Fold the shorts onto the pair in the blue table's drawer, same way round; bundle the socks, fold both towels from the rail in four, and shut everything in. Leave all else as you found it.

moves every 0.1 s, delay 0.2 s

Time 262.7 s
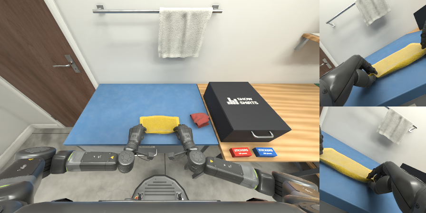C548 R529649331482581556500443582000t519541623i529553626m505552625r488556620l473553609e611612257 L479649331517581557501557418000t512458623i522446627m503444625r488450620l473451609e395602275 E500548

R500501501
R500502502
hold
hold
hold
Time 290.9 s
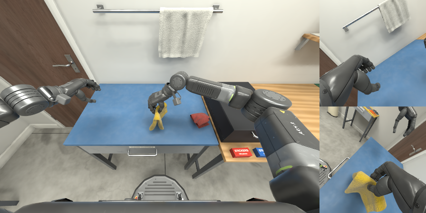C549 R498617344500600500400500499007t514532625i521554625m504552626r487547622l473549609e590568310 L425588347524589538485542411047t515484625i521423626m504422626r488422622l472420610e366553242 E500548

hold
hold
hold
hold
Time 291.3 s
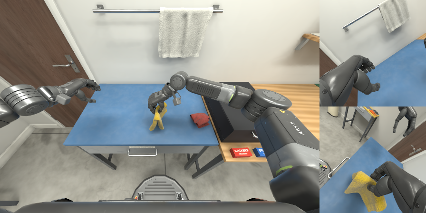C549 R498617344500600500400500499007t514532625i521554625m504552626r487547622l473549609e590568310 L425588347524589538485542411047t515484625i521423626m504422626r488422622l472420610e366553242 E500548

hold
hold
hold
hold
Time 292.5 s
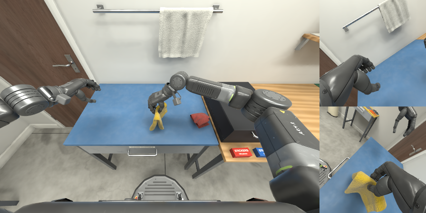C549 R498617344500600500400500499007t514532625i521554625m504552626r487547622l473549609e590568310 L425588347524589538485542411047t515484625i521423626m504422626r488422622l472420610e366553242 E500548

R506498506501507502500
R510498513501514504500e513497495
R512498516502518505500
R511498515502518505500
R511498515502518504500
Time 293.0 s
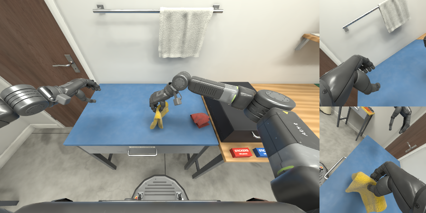C549 R500617346497600501400497509007t514532625i521554626m504552626r487547622l473549609e593568309 L425588347524589538485542410047t515484625i521423626m504422626r488422622l472420610e366553242 E500548

R511498515502517504500
R511498515502517504500
R511499515502518505500
R511498515502518505500
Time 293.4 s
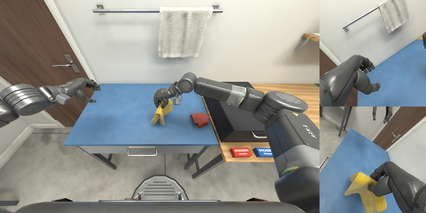C549 R504616354492600505407490535007t513532625i521554626m504553626r487548622l473549609e598567306 L425588347524589538485542411047t515484625i521423626m504422626r488422622l472420610e365553241 E500548

R511498515502518505500m501490496
R511498515502518504500
R511499515502517504500
R511500514504517503500e502506497
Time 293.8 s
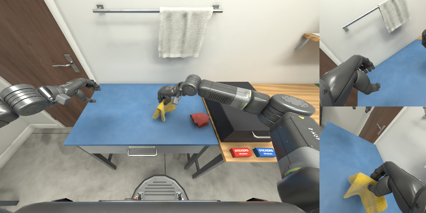C549 R508616361487599511420483557007t513532625i521554626m503553627r487548622l473549609e602569304 L425588347524589538485542411047t515484625i521423626m504422626r488422622l472420610e365553241 E500548

R511501511505517503500t505526491
R510501510506516503500
R511501511506517503500
R511501511506517502500
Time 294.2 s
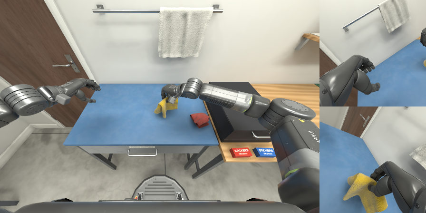C549 R512616367486597519437476574006t512532625i521554626m504553627r487548622l473549609e604572302 L425588347524589538485542411047t515484625i521423626m504422626r488422622l472420610e366553241 E500548

R510501511505517502500
R510501511505516502500
R510501511506516503500
R510502511506517503500
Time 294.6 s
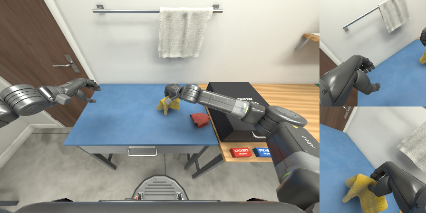C549 R516617372488595530458468585006t512532625i521554626m504553627r487548622l473549609e603579300 L425588347524589538485542410047t515484625i521423626m504422626r488422622l472420610e365553241 E500548

R510502511506517502500e490513500
R510501511506516502500i499487495e489510502
R509501510506515502500
R506501506504510501500
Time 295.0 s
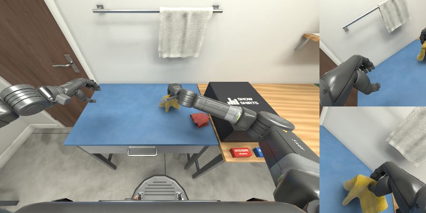C549 R520618378493591540481459589006t511532625i521554626m503553627r487548622l473549609e599585300 L425588347524589538485542411047t515484625i521423626m504422626r488422622l472420610e365553241 E500548

Ri499487495
Rt506526491
hold
Ri499487495m501489495
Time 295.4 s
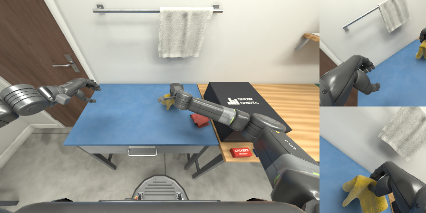C549 R523618381498589546495454589006t511532625i521554626m503553627r487548622l473549609e596588300 L425588347524589538485542410047t515484625i521423626m504422626r488422622l472420610e366553241 E500548

hold
hold
R501502496501501501500t506527491i499487495
R501508491504503501500
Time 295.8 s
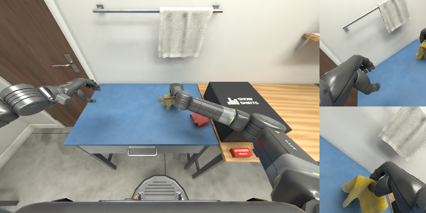C549 R523618381498589546494454589006t511532625i521553626m503553628r487548622l473549609e596588300 L425588347524589538485542411047t515484625i521423626m504422626r488422622l472420610e366553242 E500548

R501512487506504500500
R500513486506504500500m501488494
R500512485505502500500i498487494
R501511483503501500500
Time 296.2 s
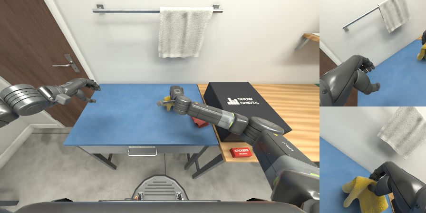C549 R523621378499587550498450587006t511532625i522553626m503553628r487548623l473549609e596592298 L425588347524589538485542411047t515484625i521423626m504422626r488422622l472420610e366553241 E500548

R502509482502501500500i497487495
R501508482502500500500e505506492
R501508481503500500500e505505492
R501508482503500500500t507528490i499486494
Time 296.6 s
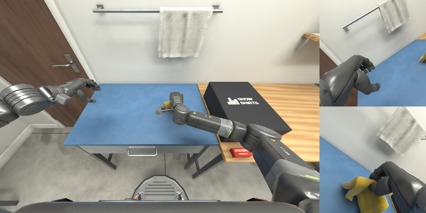C549 R523626372500584555499445584005t510532625i522553626m502553628r487548623l473549609e597597294 L425588347524589538485542411047t515484625i521423626m504422626r488422622l472420610e366553242 E500548

R501509482
R501510482
R501510482
R501510482
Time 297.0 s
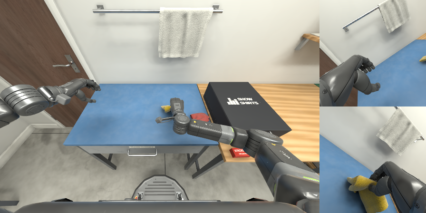C549 R523630364500582558499442582005t510532625i520553626m502553628r487548623l473549609e598600290 L425588347524589538485542411047t515484625i521423626m504422626r488422622l472420610e366553242 E500548

R501510482
R501510483e502505494
R501507488
hold
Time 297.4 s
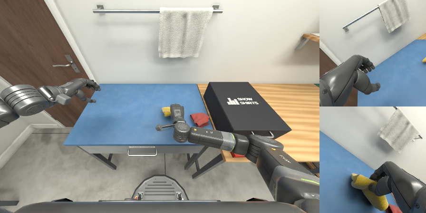C549 R523634357500582557499443582005t510532625i520553626m502553628r487548623l473549609e600604286 L425588347524589538485542411047t515484625i521423626m504422626r488422622l472420610e366553242 E500548

hold
hold
hold
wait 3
R501504493
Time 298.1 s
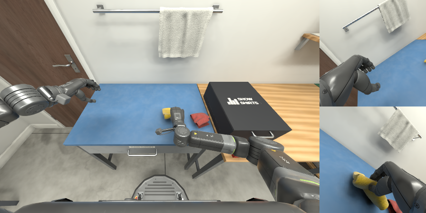C549 R523636354500582557499443582005t510532625i520553626m502553628r487548623l473549609e600604285 L425588347524589538485542411047t515484625i521423626m504422626r488422622l472420610e366553242 E500548

R501508486
R502510482
R501510482
R501510482
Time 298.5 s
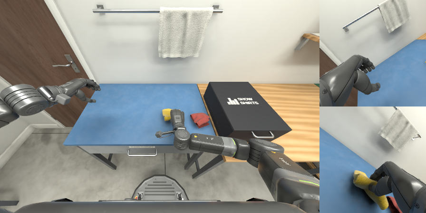C549 R523638350500582557499443582005t510532625i520553626m502553628r487548623l473549609e600605284 L425588347524589538485542411047t515484625i521423626m504422626r488422622l472420610e366553242 E500548

R501510482
R501510481e502505493
R501510480e501504493
R501510480e501506491
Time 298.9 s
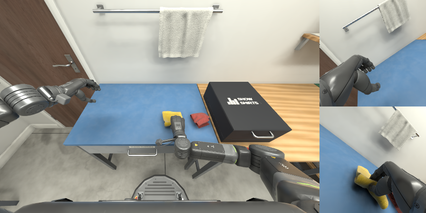C549 R523643342500582558499442582005t510532625i520553626m502553628r487548623l473549609e601608279 L425588347524589538485542411047t515484625i521423626m504422626r488422622l472420610e366553242 E500548

R501510481e501506491
R501507488
R501502496
hold
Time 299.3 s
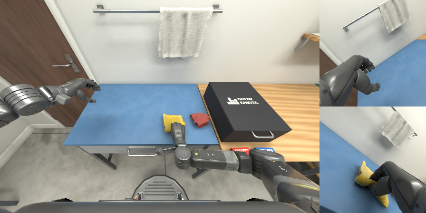C549 R523647335500582558499442582006t510532625i520553626m502553627r487548623l473549609e602611276 L425588347524589538485542411047t515484625i521423626m504422626r488422622l472420610e366553242 E500548

hold
R501501499t507527491r501499499
R501500498t506519494i500494497m502496496r500505500l498506501
R501500497t505503498i501509500m502509499r500512501l498513501
R501499497t505491499i501516500m501515499r500520500l499520500
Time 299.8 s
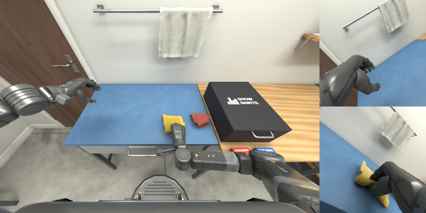C549 R523647333500582558499442582006t510532625i520553626m502553627r487549622l472549609e602611275 L425588347524589538485542411047t515484625i521423626m504422626r488422622l472420610e366553242 E500548

R501499497t504488500i500516500m502516499r501517499l501519499
R501498498t502487500i500514498m501513498r501508498
R501498497t500494500i500506499m501506499r500505499l501506499
R501499497i500501500m500501500r500503500
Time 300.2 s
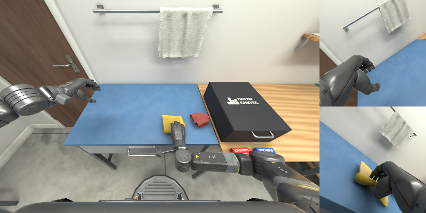C549 R523647332500582558499442582029t515525624i521569626m504569626r487569622l472571610e602611275 L425588347524589538485542411047t515484625i521423626m504422626r488422622l472420610e366553242 E500548

R501499497t500497501
R501498497
R501498497
R501499497
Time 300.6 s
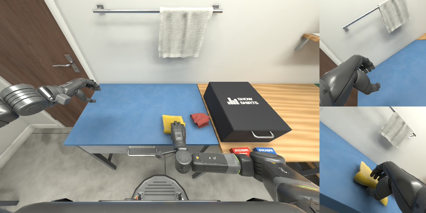C549 R523646331500582557499443582036t515521624i521572625m504572625r487572622l472574609e602611274 L425588347524589538485542411047t515484625i521423626m504422626r488422622l472420610e366553242 E500548

R501499497
R501498497t500497500i500503500m500503500r500503500l500503500
R501496493t500495500i500505500m500506500r500506500l500506500
R501494487t500496500i500505500
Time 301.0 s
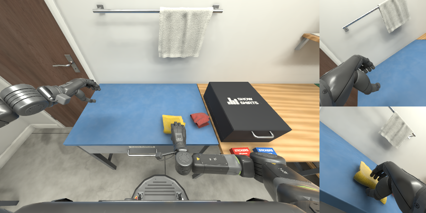C549 R523646329500582557499443582038t515520625i521572625m504572625r488572622l472575609e602612274 L425588347524589538485542411047t515484625i521423626m504422626r488422622l472420610e366553242 E500548

R501493485t500498500
R501491486
R503484492499499502500e505495501
R506476497498498503500e510489505
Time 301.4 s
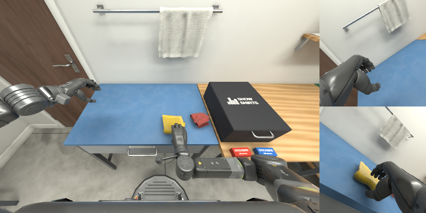C549 R523643324500582558499443582047t515516625i521578625m504578625r487578622l472580609e603612272 L425588347524589538485542411047t515484625i521423626m504422626r488422622l472420610e366553242 E500548

R507471500498498503500e512487505
R508471502498498503500e511486505
R510471510498499502500
R511471516498499502500
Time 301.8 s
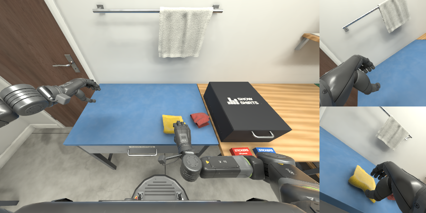C549 R525633322495583555499445583047t515516625i521578625m504578625r487578622l472580609e606609273 L425588347524589538485542411047t515484625i521423626m504422626r488422622l472420610e365554242 E500548

R512470520499499502500
R513471520499499502500
R513471520499499502500e514476508
R513470520499499501500e514474509
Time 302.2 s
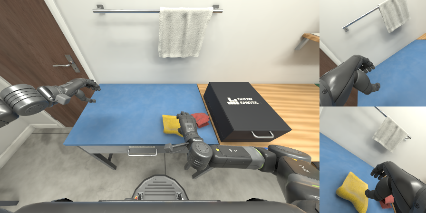C549 R529621329492584553500446584047t515516625i521578625m504578625r487578622l472580609e612601276 L425588347524589538485542411047t515484625i521423626m504422626r488422622l472420610e365553242 E500548

R513470520499499501500
R513471519499499502500
R513470519499499502500
R513470520499499502500
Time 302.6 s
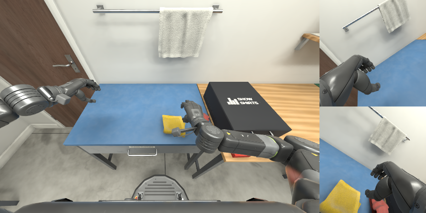C549 R534609337490585552499448585047t515516625i521578625m504578625r487578622l472580609e617591279 L425588347524589538485542411047t515484625i521423626m504422626r488422622l472420610e365553242 E500548

R513470520499499502500
R512472519499499502500
R508482512
hold
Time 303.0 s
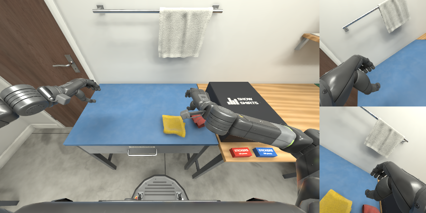C549 R539598345487586550499449586047t515516625i521578625m504578625r487578622l472580609e622582280 L425588347524589538485542411047t515484625i521423626m504422626r488422622l472420610e365553242 E500548

R501499500
hold
R500502501499500500500t500503500i500497500m500497500r500498500l500497500
R498513506493501499500t500506500i500498500m500499500e494499509
R496524511486502497500t500502500i500498500m500498500r500498500
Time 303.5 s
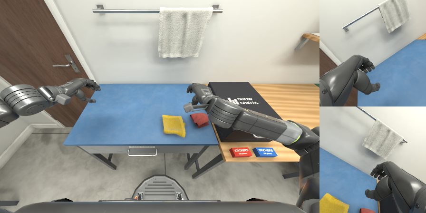C549 R540593348486586550499450587047t515516625i521578625m504578625r487578622l472580609e623579280 L425588347524589538485542411047t515484625i521423626m504422626r488422622l472420610e365553242 E500548

R494530514483503497500
R494530514482503497500
R494531514482502497500
R494530514483502497500
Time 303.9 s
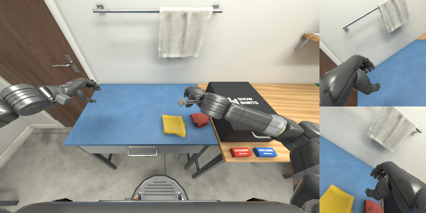C549 R538604352490594532501468595042t515519625i521575626m504576625r488576622l472578609e618580286 L425588347524589538485542411047t515484625i521423626m504422626r488422622l472420610e365553242 E500548

R494530514483503497500
R495530513483503497500t500502500i500498500m500498500r500498500l500498500e478502518
R496529510484502498500t500505499i500497499e482501514
R497527508486501499500t500502500i500498500r500498500
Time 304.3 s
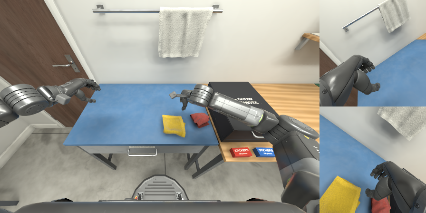C549 R536618357495600506504494600042t515518625i521575626m504575625r488576622l472577609e609583293 L425588347524589538485542411047t515484625i521423626m504422626r488422622l472420610e365553242 E500548

R498526506486500499500
R498526505486500499500
R498526505487501500500
R498525505488501500500
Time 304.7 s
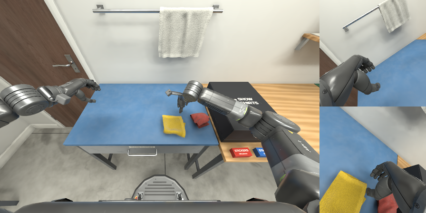C549 R534630359498599483505517598038t515521625i521573625m504574625r488574622l472576609e602584299 L425588347524589538485542411047t515484625i521423626m504422626r488422622l472420610e365553241 E500548

R499515503492500499500
hold
hold
R502499499
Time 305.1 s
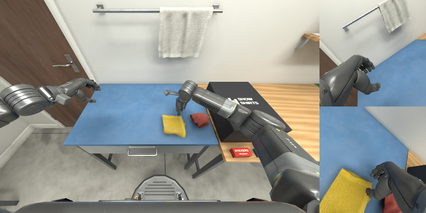C549 R533638360499595469506531595038t515521625i521573625m504574625r488574622l472576609e595586301 L425588347524589538485542410047t515484625i521423626m504422626r488422622l472420610e366553241 E500548

hold
hold
R498503501496500501500t500501500i500499500r500497500l500497500
R496507501491500501500t500506499i500497500m500498500
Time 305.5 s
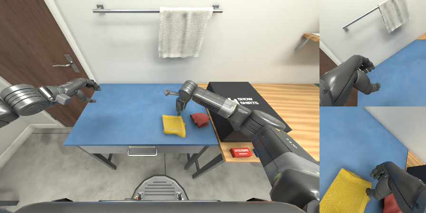C549 R533638360499595469506531595038t515521625i521573625m504574625r488574622l472576609e595586302 L425588347524589538485542411047t515484625i521423626m504422626r488422622l472420610e365553242 E500548

R495509502489500501500t500502500
R496509502489500501500t500504499i500497499
R496509502489500501500t501509498i500495499m500497499
R496509501491500501500t500499500i500500501m500498500
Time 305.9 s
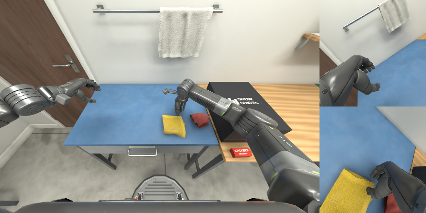C549 R532641361498591459505541591032t515524624i521571625m504572625r488571622l472573609e590587304 L425588347524589538485542411047t515484625i521423626m504422626r488422622l472420610e366553241 E500548

R497508500494500500500t500497501i500502501
R500507499t499495501
R501507499
R502507498t500502500i500495500m500497500r500497500l500497500
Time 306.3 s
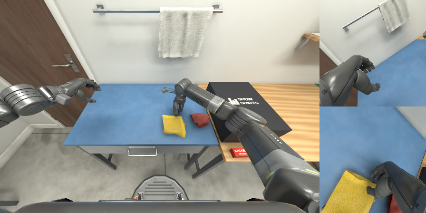C549 R530645361497585447505553584030t515525624i521570626m504570625r488571622l472573609e583587306 L425588347524589538485542410047t515484625i521423626m504422626r488422622l472420610e366553241 E500548

R501504497t500505500m500495500r500495500l500495500
R501501496l500495500
R501500495i500497499m500499499r500493500l500493500
R501500495t500507498i500495498m500498499r500493500l500493500
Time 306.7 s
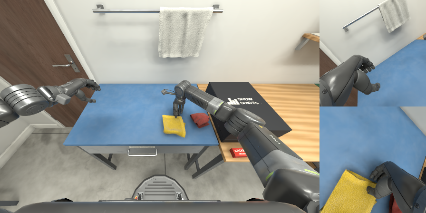C549 R530648360497585447505553585024t515527624i521565626m504566625r488567622l472569609e583588306 L425588347524589538485542411047t515484625i521423626m504422626r488422622l472420610e366553241 E500548

R501500495i500495499
R501500495t501506498
R501499495i500498500m500499500
R501500495t500504499i500498499m500499500r500499500l500499500
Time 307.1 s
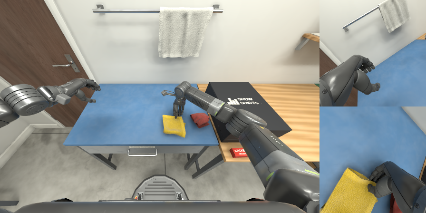C549 R530648359497585447505553585013t515534623i521560624m504564624r488560622l472562609e584589305 L425588347524589538485542411047t515484625i521423626m504422626r488422622l472420610e366553241 E500548

R501500496t501509498i500495499m500497500
R501499497t501509498i500495499r500499500l500499500
Rt501508498i500495499m500497499r500498500l500498500
R501499498t500507498i499494498m500496499r500497500l500497500
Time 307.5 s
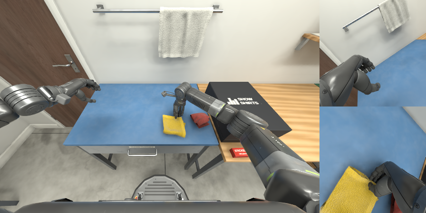C549 R530648357497585447505553585005t516539621i521557624m504562624r488559622l472561609e585589304 L425588347524589538485542411047t515484625i521423626m504422626r488422622l472420610e366553241 E500548

hold
R501499498t500508498r500498500
R501499498i500493498l500499500
R501499498t501508497m500498500r500499500l500498500
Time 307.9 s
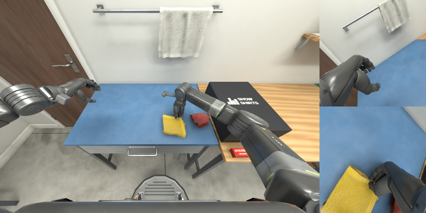C549 R530648357497585447505553585002t516541622i520557624m504558623r488556622l472558609e586589304 L425588347524589538485542410047t515484625i521423626m504422626r488422622l472420610e366553241 E500548

R501499498t501508497i500492498r500498500
R501499498
Rt501509497i500492498m500498500l500499500
Ri500491497r500499500l500499500
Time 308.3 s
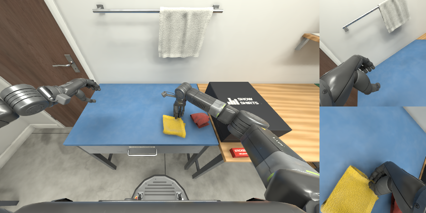C549 R530648356497585447505553585001t516541622i521557625m504557624r488554622l472556609e586590304 L425588347524589538485542410047t515484625i521423626m504422626r488422622l472420610e366553241 E500548

R500499499m500497499r500499500l500498500
Rt501510496i499491497r500498500
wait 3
Rt501511496
R501499498
Ri500491497
Rm500498500l500499500
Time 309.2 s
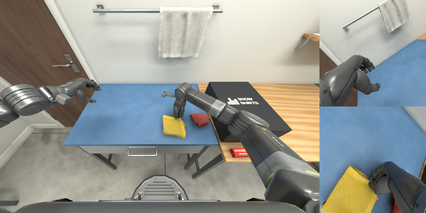C549 R530648356497585447505553585000t516541622i521556625m504555624r488551622l472554609e586590304 L425588347524589538485542410047t515484625i521423626m504422626r488422622l472420610e366553241 E500548

Ri499490497
Rm500497499r500499500
R501498499t501511496
R502493498502502500500t501512496i499490496l500499500e506496500
R503488496504503500500e511494498
R504485495505504500500m500497499
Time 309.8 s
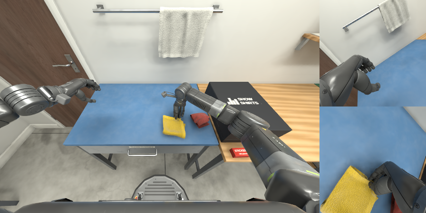C549 R530647356497585447505553585000t515541623i521556626m504554624r488551622l472553609e586590304 L425588347524589538485542410047t515484625i521423626m504422626r488422622l472420610e366553241 E500548

R504485495505504500500i500489496r500499500
R504486493503504500500
R505487492502505500500t501512495
R505487491502505500500l500499500
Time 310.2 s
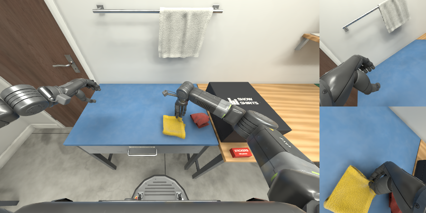C549 R531642354494589454510547588000t516542623i521556626m504554624r488550622l472552609e591588303 L425588347524589538485542411047t515484625i521423626m504422626r488422622l472420610e365553242 E500548

R505487491502505499500
R505487490502506499500
R505489491502505500500
R503493494501503500500
